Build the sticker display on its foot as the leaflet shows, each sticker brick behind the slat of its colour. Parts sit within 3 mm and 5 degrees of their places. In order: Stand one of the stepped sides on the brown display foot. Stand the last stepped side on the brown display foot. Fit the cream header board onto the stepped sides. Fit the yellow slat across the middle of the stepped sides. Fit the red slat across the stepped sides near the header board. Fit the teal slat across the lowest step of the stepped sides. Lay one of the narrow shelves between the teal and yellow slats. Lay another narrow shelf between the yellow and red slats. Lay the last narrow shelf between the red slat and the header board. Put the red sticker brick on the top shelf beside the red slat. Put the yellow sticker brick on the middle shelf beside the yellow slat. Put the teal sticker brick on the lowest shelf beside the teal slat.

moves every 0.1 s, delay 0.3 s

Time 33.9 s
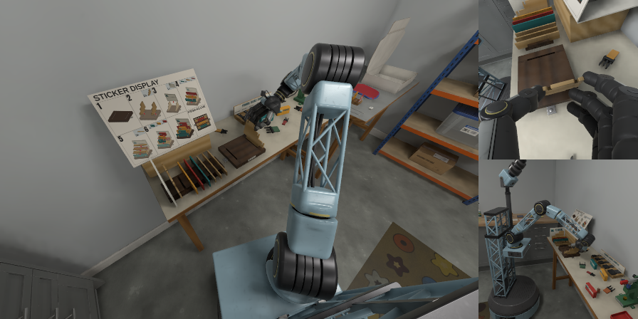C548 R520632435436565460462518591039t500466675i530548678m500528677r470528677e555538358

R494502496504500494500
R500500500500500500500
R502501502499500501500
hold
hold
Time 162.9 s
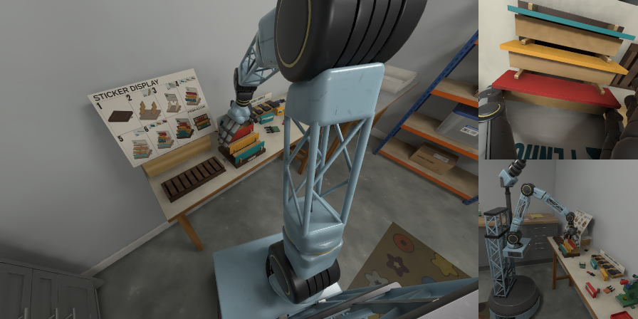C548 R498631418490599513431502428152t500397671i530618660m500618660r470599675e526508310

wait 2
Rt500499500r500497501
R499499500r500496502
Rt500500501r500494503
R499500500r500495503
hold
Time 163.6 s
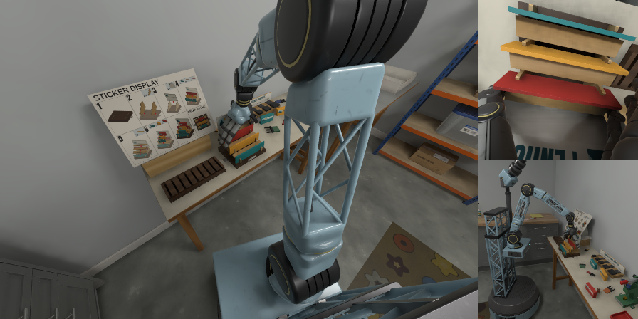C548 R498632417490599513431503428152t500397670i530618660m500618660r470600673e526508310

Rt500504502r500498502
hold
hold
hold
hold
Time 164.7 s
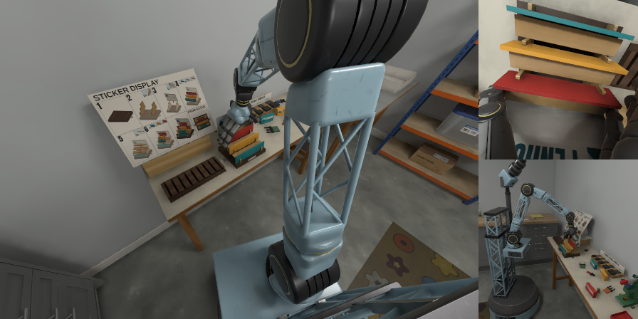C548 R498631417490599513431502428152t500398671i530618660m500618660r470600674e526508310

hold
Rt500499500m500501500r500500499
Rt500499500m500501500r500499500
Rr500501500
R500498500t500500499r500501500
R501486499t500499499r500501500
R502473499r500501499
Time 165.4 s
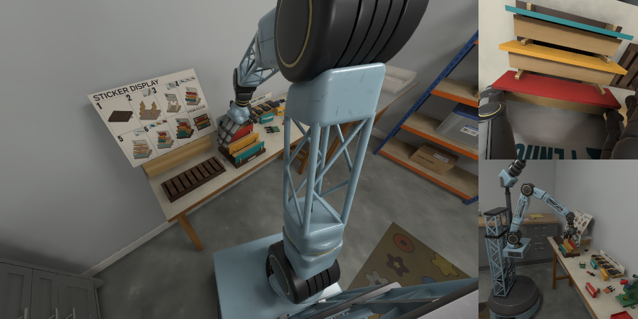C548 R497631417490599513431503428152t500396670i530618660m500619660r470601674e526508309

R503470497t500495496r500504497
R503476496t500491493r500510492
R502487497t500488489r500513488
Rt500487488r500514489
hold
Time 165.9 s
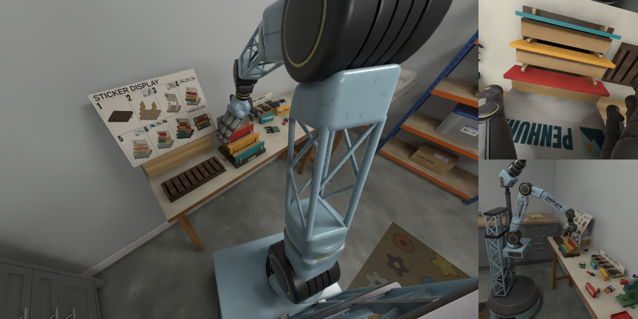C548 R498621416490599513431503428152t500395669i530618660m500619660r470604672e528506304

hold
Rr500501499
B500500496
B500500489
B500500480
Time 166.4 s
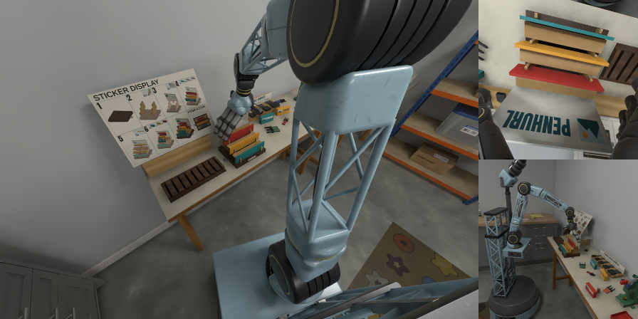C548 R499619415490599513431503428152t500381656i530618660m500619660r470619660e529506303

B500500473
R501500500 B500500466
B500500458
B500500451
R501499501 B500500446
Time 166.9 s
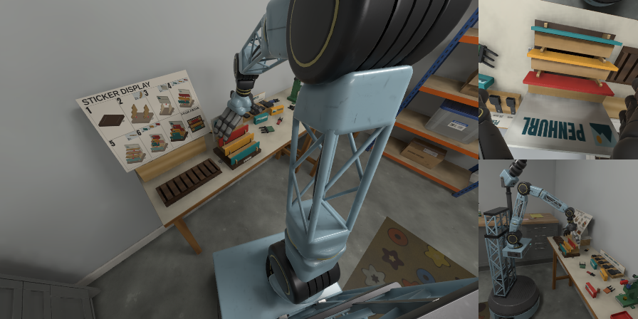C548 R499619415490599513431503428152t500381656i530618660m500619660r470619660e529506303

B500500441
R501500500 B500500435
B500500431
B500500427
B500500425
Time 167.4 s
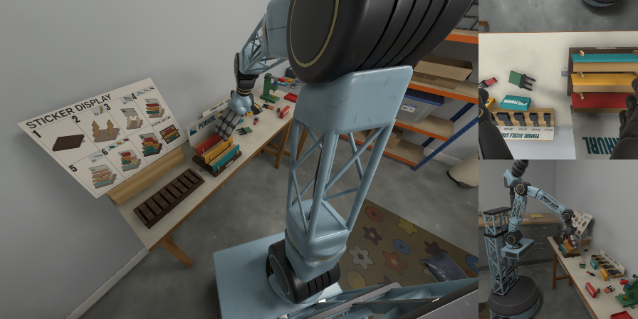C548 R499619416490599513431503428152t500381656i530618660m500619660r470619660e530506303

R501500500 B500500423
B500500422
R500500500500501500500 B500500422
B500500423
B500500424
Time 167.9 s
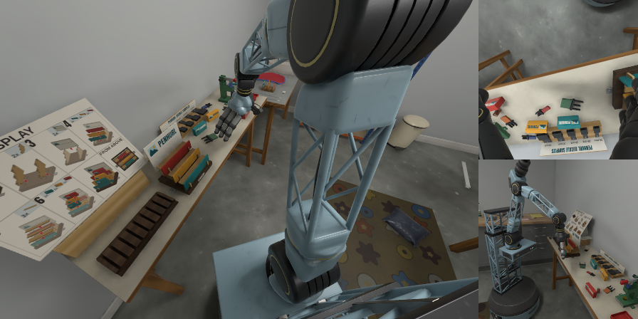C548 R499619416490599513431503428152t500381656i530618660m500619660r470619660e530506304

B500500426
B500500429
B500500433
B500500438
B500500443
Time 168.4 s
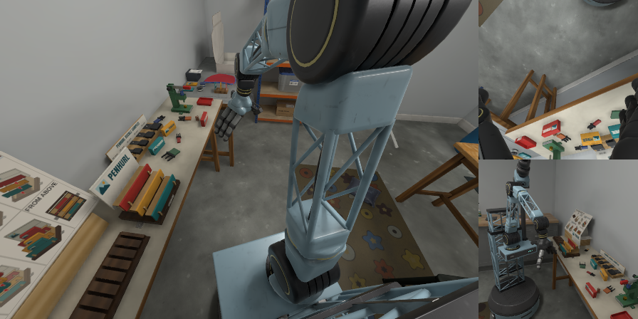C548 R499619416490599513430502429152t500381656i530618660m500619660r470619660e530506304

B500500449
B500500455
R499500499 B500500462
B500500469
B500500477
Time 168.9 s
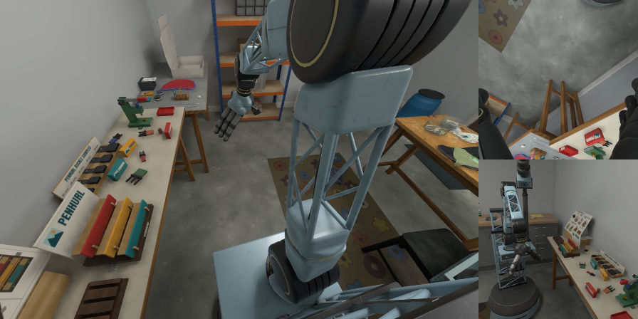C548 R499619416490599513430502429152t500381656i530618660m500619660r470619660e529506303

R499500500500499500500 B500500485
B500500493
B506500498
B520500500
B535500500
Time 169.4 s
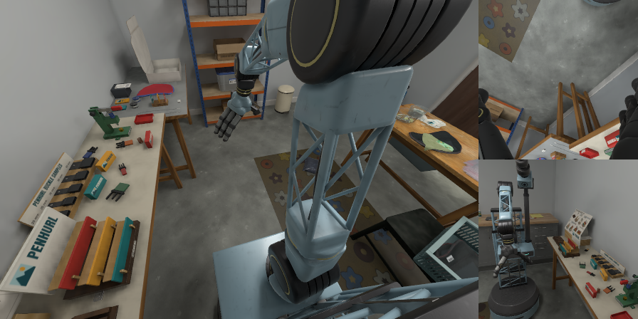C548 R499619415490599513431502428152t500381656i530618660m500619660r470619660e529506303

B545500500
B546500500
R500499500 B540500500
B526500500
B510500502
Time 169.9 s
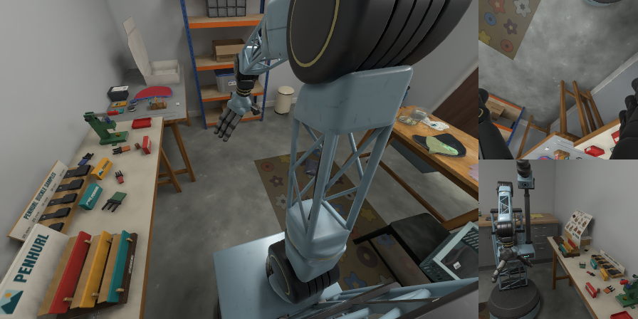C548 R499619415490599513431502428152t500381656i530618660m500619660r470619660e528506305

B501500507
B499500517
B500500528
R498500500 B500500538
B500500546
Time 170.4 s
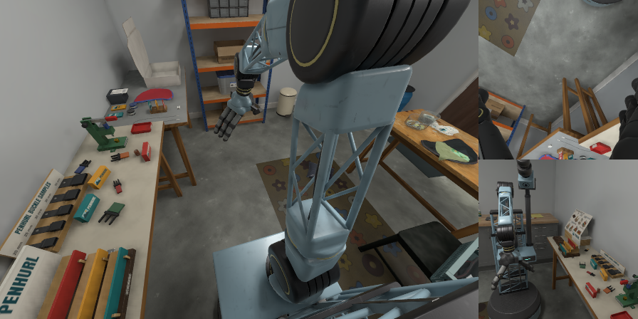C548 R499619415490599513431502428152t500381656i530618660m500619660r470619660e528506303

R499500499 B500500554
B500500561
B500500567
B500500571
R499500500 B500500573
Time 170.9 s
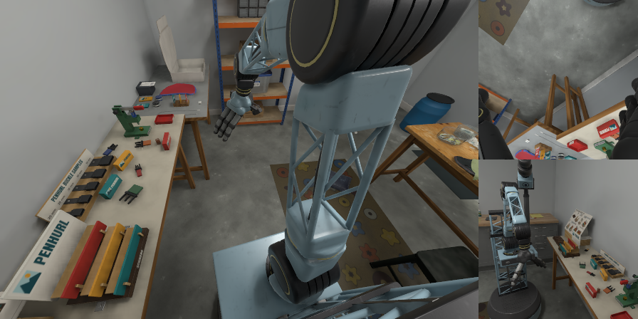C548 R498619415490599513431502428152t500381656i530618660m500619660r470619660e527506303

B500500574
B500500574
B500500572
B500500569
R501500500 B500500564
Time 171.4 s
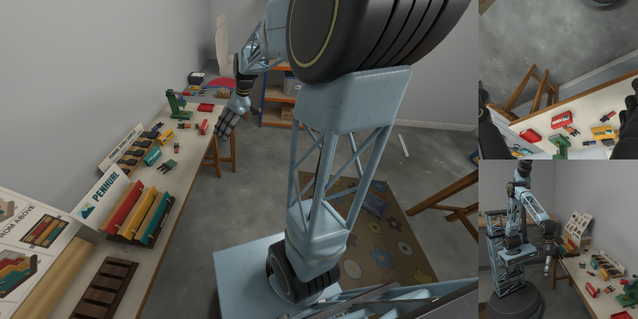C548 R498619415490599513431502428152t500381656i530618660m500619660r470619660e527506303

B500500557
B500500549
B500500541
R501500500 B500500532
B500500522
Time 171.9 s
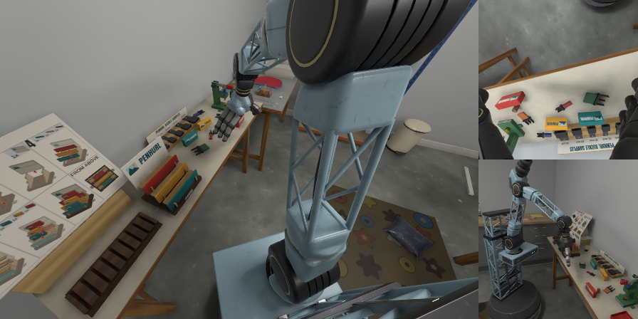C548 R498619415490599513431502428152t500381656i530618660m500619660r470619660e528506303

B500500511
R502500501
hold
hold
hold
